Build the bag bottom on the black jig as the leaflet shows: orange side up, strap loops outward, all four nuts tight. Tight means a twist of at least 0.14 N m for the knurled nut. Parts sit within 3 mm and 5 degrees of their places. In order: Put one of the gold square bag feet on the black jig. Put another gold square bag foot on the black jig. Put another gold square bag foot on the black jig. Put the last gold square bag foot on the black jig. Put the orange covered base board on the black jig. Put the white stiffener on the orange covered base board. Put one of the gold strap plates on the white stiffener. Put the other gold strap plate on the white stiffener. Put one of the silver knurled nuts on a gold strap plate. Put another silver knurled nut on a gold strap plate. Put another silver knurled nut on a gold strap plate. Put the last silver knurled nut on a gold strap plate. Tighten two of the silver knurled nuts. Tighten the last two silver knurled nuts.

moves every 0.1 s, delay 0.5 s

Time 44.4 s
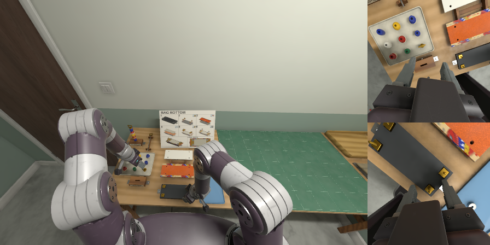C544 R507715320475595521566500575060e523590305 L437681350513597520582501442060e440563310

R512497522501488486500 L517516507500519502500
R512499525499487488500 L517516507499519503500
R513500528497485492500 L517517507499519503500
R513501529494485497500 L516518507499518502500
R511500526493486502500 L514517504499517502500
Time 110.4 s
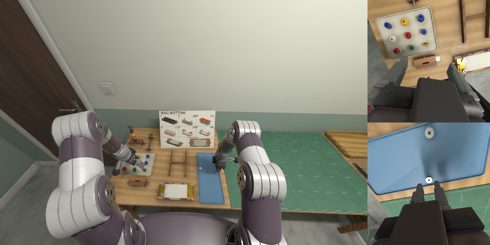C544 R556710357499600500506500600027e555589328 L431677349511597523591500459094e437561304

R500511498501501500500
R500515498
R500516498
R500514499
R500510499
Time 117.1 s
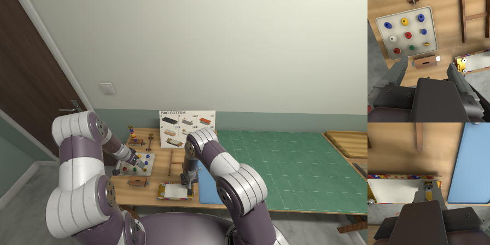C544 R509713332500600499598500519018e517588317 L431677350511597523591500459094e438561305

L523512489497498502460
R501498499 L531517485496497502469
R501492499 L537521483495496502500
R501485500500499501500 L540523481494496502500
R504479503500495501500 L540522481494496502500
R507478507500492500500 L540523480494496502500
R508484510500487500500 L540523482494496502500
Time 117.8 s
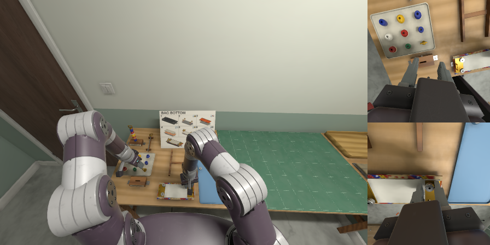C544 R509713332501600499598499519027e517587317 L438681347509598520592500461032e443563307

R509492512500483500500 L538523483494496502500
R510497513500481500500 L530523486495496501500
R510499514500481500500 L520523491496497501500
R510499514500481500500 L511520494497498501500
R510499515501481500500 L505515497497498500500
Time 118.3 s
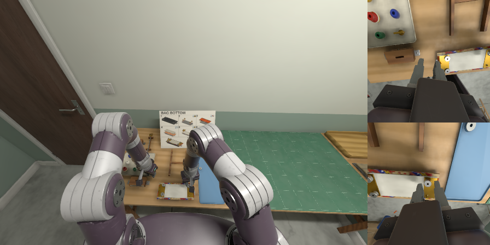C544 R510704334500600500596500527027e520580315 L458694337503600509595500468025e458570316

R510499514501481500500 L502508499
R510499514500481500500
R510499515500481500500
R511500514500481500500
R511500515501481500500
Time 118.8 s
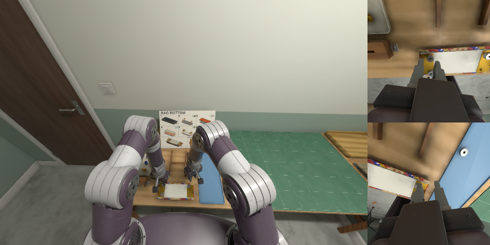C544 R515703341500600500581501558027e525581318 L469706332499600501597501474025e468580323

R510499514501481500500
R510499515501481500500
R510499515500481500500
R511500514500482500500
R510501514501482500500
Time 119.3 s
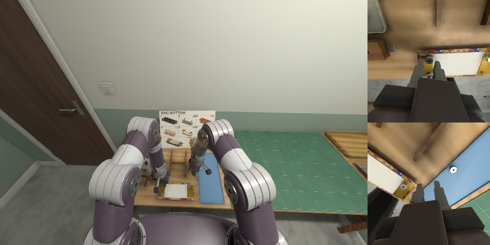C544 R520703349500600499556501583027e530583322 L470707332500600500597500475025e468581323

R509503513501481500500
R508505511500482500500
R506507509500486500500
R505510507501490500500
R504514505
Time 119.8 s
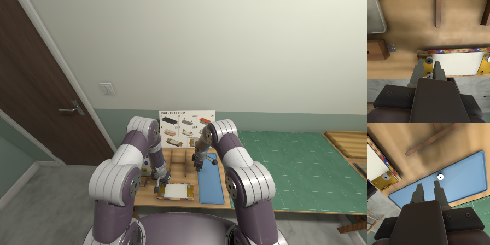C544 R526704358499600500525500597027e534585325 L470707332500600500597500475025e468581323

R503515503501498500500
R501510501
hold
R500499499
hold
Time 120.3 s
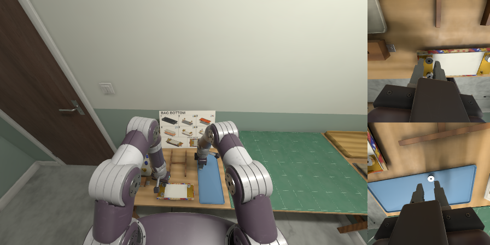C544 R529708363499600500499500600027e536591328 L470707332500600500597500475025e468581323

hold
hold
hold
R499499499
hold
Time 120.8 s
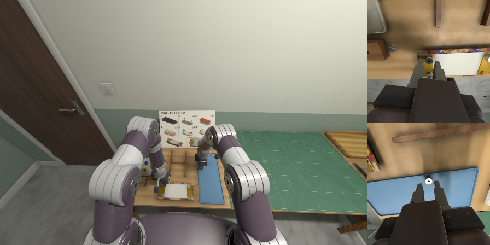C544 R529712364500600500498500600027e536594328 L470707332500600500597500475025e468581323

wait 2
R500504500 L501507499
R501509500 L501514499500500501500
R501514500499501499500 L501516499
R500515500 L500512499
R500514499 L500507499
R500509498
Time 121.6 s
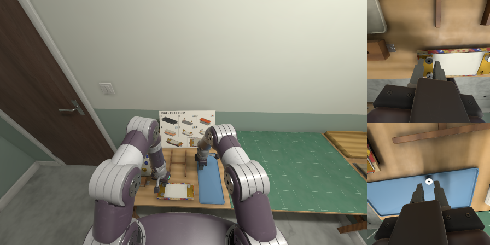C544 R529712364500600500498500600027e536594328 L470708332500600500597500475025e468582323

R500504498
R500501499
hold
hold
R500499499500500500473
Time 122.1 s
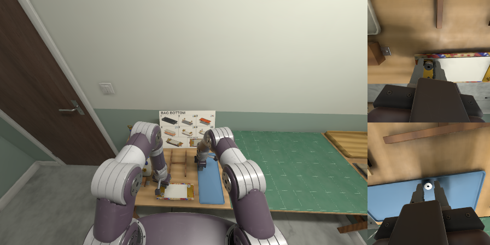C544 R529719364500600499499501600027e536601330 L470714332499600500597501475025e469587324

hold
hold
hold
hold
hold
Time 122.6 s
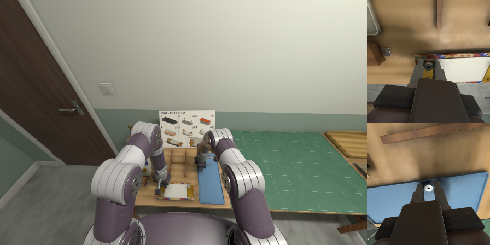C544 R529720364500600499499501600019e536601330 L470714332499600500597501475025e469587324

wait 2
R500498499
R500491499
R500482498
R498469495500499500500
R496463490500497500500
R494470486500491500500
R493484483500485500500
R492494480499482500500
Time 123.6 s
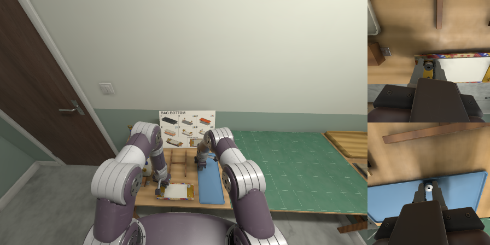C544 R529716364500600500499500600018e536598329 L470714332499600500597501475025e469587323

R490498478499481500500 L500500499
R489499476500481501500
R489499475500480501500
R489500475500481500500
R489500475500481500500
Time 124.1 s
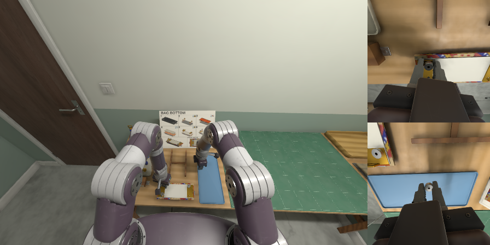C544 R526705357500600500480500598018e534586324 L470714332499600500597501475025e469587324

R489500475499481500500
R489500475499481500500
R489500476500481501500
R490500475500481501500
R490500475500481500500
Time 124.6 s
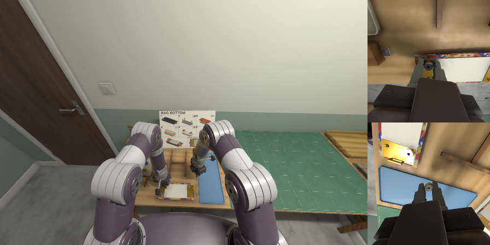C544 R520705345500600501448500585018e528582320 L470714332499600500597501475025e469588324

R489500475500481500500
R489500476500481500500 L500499499
R489500475499481500500
R490500476499482500500
R491500478500484501500
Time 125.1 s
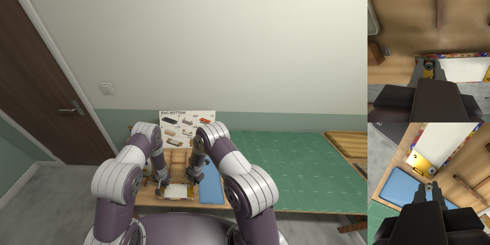C544 R515705332500600500422500562018e522580315 L470714332499600500597501475025e469588324

R493500483500487501500e493500490
R495500488500491500500
hold
R500499498500499500500
hold
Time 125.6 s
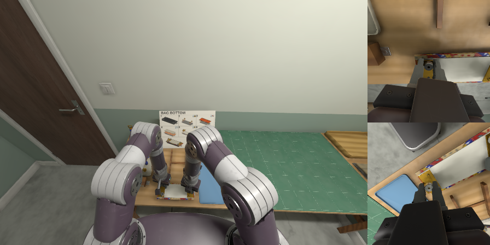C544 R509706320500600500406500533018e516579310 L470714332499600500597500475025e469588324

hold
R501505501
R501511503
R501512503
R501510501
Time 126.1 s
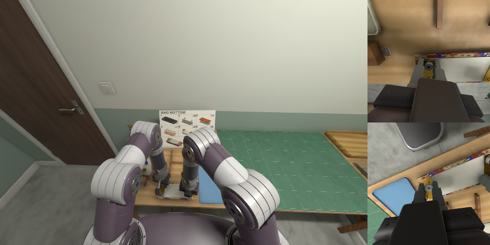C544 R508705317500600500403500525018e514578308 L470713332499600500597500475025e469587324

R500507500
R500504499
R500503499
R500504499500504500500
R500503499500522500500
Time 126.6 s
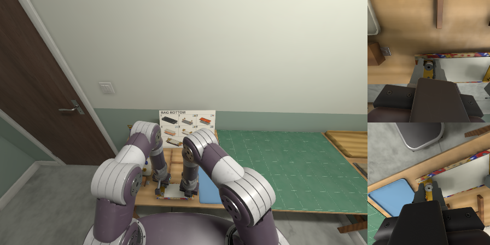C544 R508710318500600500403500525018e514583310 L470713332499600500597500475025e469587324

R500500499500542500500
R500500499500553500500
R500500499500555500500
R500500499500556500500
R500500499500556500500
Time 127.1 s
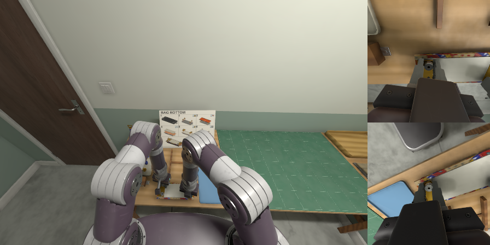C544 R508712318500600500407500537018e513585311 L470713332499600500597501475025e469587324

R500500499500555500500
R500500499500551500500
R500500499500533500500
R500500499500513500500
hold
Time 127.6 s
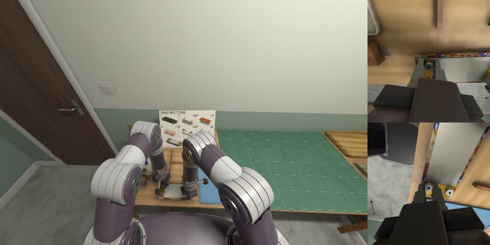C544 R508712318500600500480500598018e514585310 L470713332499600500597500475025e469587324

hold
R500500499499478500510
R500500499499455500506
R501500499500445500500
R501499499501445501500
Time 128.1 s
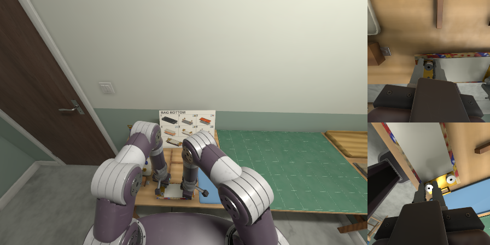C544 R508712319500600501529500596018e514585310 L470713332499600500597501475025e469587324

R500499499500445501500
R501499499500445500500
R501499499500445500500e501500497
R500500499500449500500
R500503499500467501500
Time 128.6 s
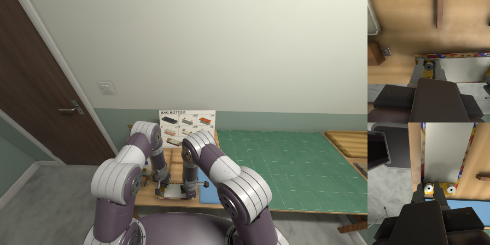C544 R508712318500600500460500591024e514585310 L470713332499600500597500475025e469587324

R500506499
hold
R501501499500501500500
hold
hold
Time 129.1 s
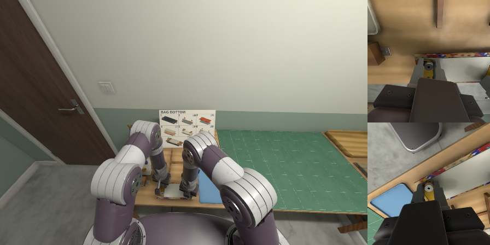C544 R508712318500600500404500526024e514585310 L470712332499600500597500475025e469586324

R500499500501522500487 L501499499500522500487
R500499500500544500500 L501499499500545500500
R500500499500555500500 L500500499500555500500
R500500499500556500500 L500500499500555500500
R500500499500555500500 L500500499500555500492
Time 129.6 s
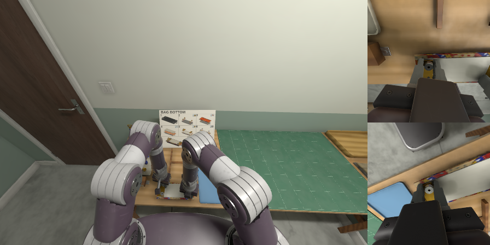C544 R508713318500600500403500525024e513586311 L470713332499600500597501475025e469586324

R500500499500555500500 L500500499499555500500
R500500499500555500490 L501500499499554500500
R500500499500551500500 L501500499500551500500
R500500499500532500500 L500500499500533500500
R500499499500512500500
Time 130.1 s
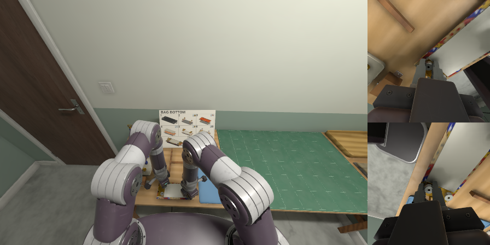C544 R508713318500600500461500592019e514586310 L470712332499600501539501408018e469586324

hold
hold
R500500499500477500510 L500500499500477500510
R500500499500455500506 L500500499500455500507
R500499499500445500500 L500499499501445500500
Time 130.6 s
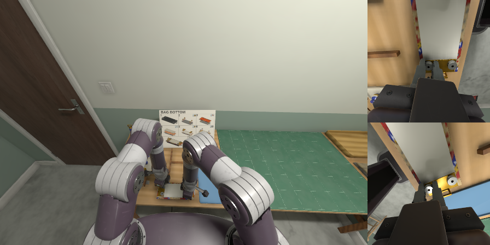C544 R508713318500600500529500596019e514586310 L470712332499600500471500404018e469586326

R500499499500444500500 L500499499501445500500
R500499499500444500500 L501499499500445500500
R501500499500445500500 L501499498500445500500
R501500499500445501500e503501496 L500499499500445500500e500500501
R501499499500449501500 L500499499501449500500
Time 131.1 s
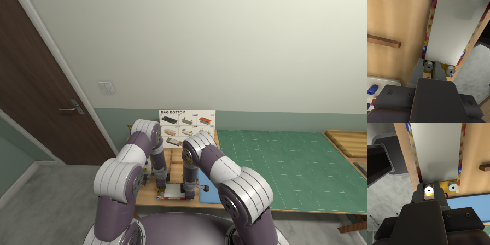C544 R508713318500600500478500598025e514586310 L470713332499600500522500402025e469586324

R500499499500468500500 L500500498500468500500
R500499499500488500500 L500499499500488500500
Re506502492
Re507502492
Re506502492
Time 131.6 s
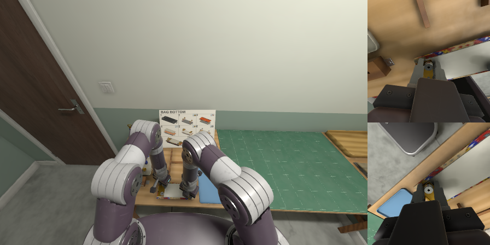C544 R508712318500600500406500534025e514585310 L470711332499600500594501465025e469585324

Re506502492
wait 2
R500500499500523500487 L501500499500523500487
R500500499500545500500 L501500499500545500500
R500500499500555500500 L500499499500555500500
R500500499500556500500 L500499499500555500500
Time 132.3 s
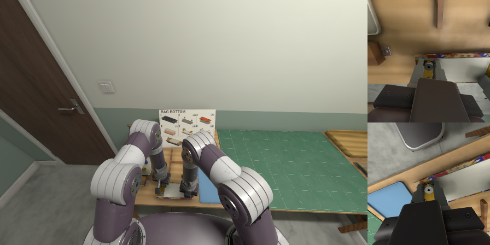C544 R508712318500600500403500524025e513585310 L470711332499600500597501475025e469585324

R500500499500556500500 L500499499500555500500
R500500499500555500490 L500499499500555500492
R500500499500555500500 L500499499500555500500
R500500499500551500500 L500499499500551500500
R500500499499532500500 L500499499500533500500
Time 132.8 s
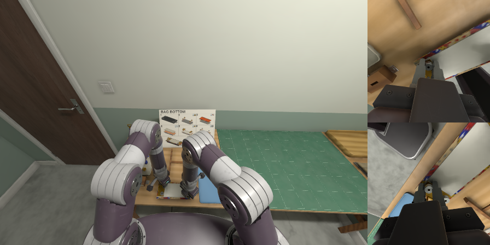C544 R508712318500600500443500582019e514585310 L470712332500600500557500418019e469585324

R500500499499512500500
hold
R499499499500500500500
hold
hold
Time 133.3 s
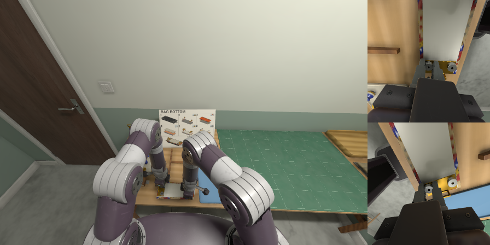C544 R508712319500600500527500596019e514585310 L470712332500600500472500404019e469585325

R500500499500477500510 L500499499500478500510
R500500499500455500506 L500499499500456500506
R500499499500444501500 L500499499500445500500
R500499499500444501500 L500499499500445500500
R501499499500447500500 L501499499501447501500
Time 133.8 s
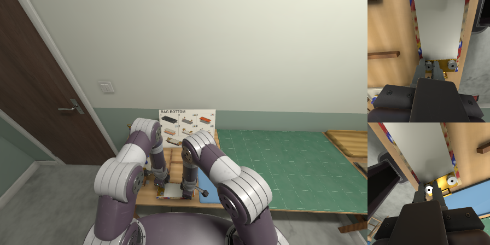C544 R508712318500600500529500596019e513585310 L470712332500600500471500404019e469585325

R501499499500450500500 L501500499500450501500
R500500500500450500500e497499506 L500500499500450500500
R500500500500448501500 L500499499501449500500
R500499499500462501500 L500499499501462500500
R501499498500483500500 L500499499500483500500
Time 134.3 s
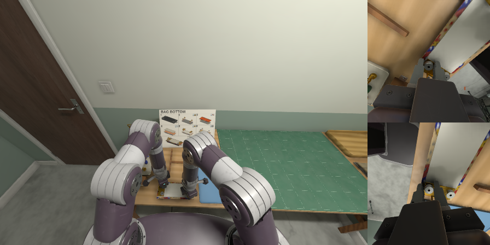C544 R508712318500600500443500582025e514585310 L470711333499600500557501418025e469585324

hold
hold
hold
hold
R500500499500523500487 L500499499500522500487
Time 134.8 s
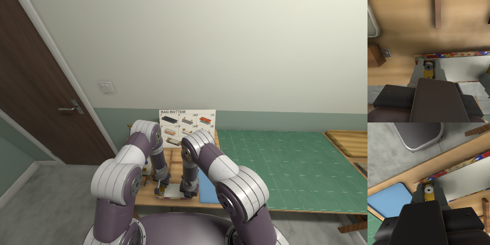C544 R508713318500600500403500524025e513586312 L470712333499600500597501475025e469585324

R500500499501545500500 L501499499500544500500
R500499499501553500500e503501495 L501500499500553500500
R500499499500551500500 L500500499500552500500
R500499499500552500500 L500500499500552500500
R500499499500554500490 L500500499499554500500
R500499499499555500500 L500500499499555500490
